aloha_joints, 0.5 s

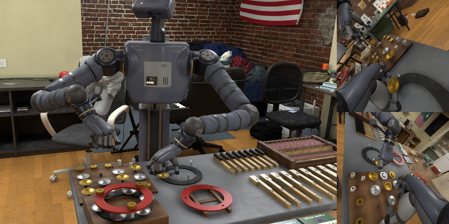R joints 38 54 -35 112 78 -72 -19, 488 -208 111, 0 0 -100, 50 86 0, 32, tips 16 14 109, 15 79 110, 6 44 74, -10 40 66, -21 39 60. L joints 52 28 -68 94 75 -61 -35, 485 4 6, 4 0 -100, -4 100 0, 28, tips 16 -17 107, 17 -76 107, 6 -44 66, -10 -41 59, -22 -41 53. Torso joints 673. Base. Camera 1655 -98 584, -96 9 -27, 9 100 3
[0.902, 0.486, -1.183, 1.635, 1.310, -1.065, -0.606, 0.29, 0.016, -0.017, 0.107, 0.017, -0.076, 0.107, 0.006, -0.044, 0.066, -0.010, -0.041, 0.059, -0.022, -0.041, 0.053, 0.661, 0.938, -0.616, 1.954, 1.365, -1.262, -0.339, 0.34, 0.016, 0.014, 0.109, 0.015, 0.079, 0.110, 0.006, 0.044, 0.074, -0.010, 0.040, 0.066, -0.021, 0.039, 0.060, 0.673, 0.000, 0.000, 0.000]

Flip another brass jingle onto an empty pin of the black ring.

[0.921, 0.491, -1.174, 1.656, 1.320, -1.087, -0.585, 0.32, 0.016, -0.015, 0.108, 0.016, -0.079, 0.107, 0.006, -0.044, 0.073, -0.010, -0.039, 0.064, -0.022, -0.040, 0.059, 0.689, 0.888, -0.643, 1.925, 1.340, -1.276, -0.343, 0.34, 0.016, 0.014, 0.108, 0.015, 0.079, 0.110, 0.006, 0.044, 0.074, -0.010, 0.040, 0.065, -0.022, 0.039, 0.059, 0.673, 0.000, 0.000, 0.000]
